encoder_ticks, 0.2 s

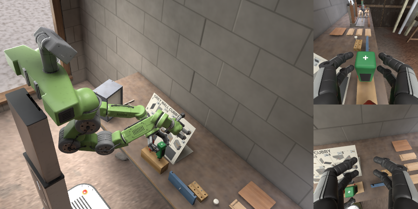R joints 30 -35 96 64 44 -98 103, 551 -400 1188, 69 -12 -71, -17 -99 0, 37, tips 18 -27 147, 18 26 147, -18 27 147, -18 -26 147. L joints -34 14 45 23 81 -67 26, 491 -310 1001, -2 -89 -45, -100 2 0, 59, tips 19 38 147, 18 -38 147, -18 -38 147, -18 38 147. Torso joints 827. Base. Camera -327 -1027 2340, 53 52 -67, 75 -66 8
2390,1651,3137,2773,2550,932,3222,37,18,-27,147,18,26,147,-18,27,147,-18,-26,147,1657,2207,2564,2305,2971,1291,2348,59,19,38,147,18,-38,147,-18,-38,147,-18,38,147,827,0,0,2048

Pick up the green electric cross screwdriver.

2390,1651,3137,2772,2550,932,3222,38,18,-27,147,18,26,147,-18,27,147,-18,-27,147,1657,2206,2565,2306,2970,1292,2349,60,19,37,147,18,-38,147,-18,-38,147,-18,38,147,827,0,0,2048
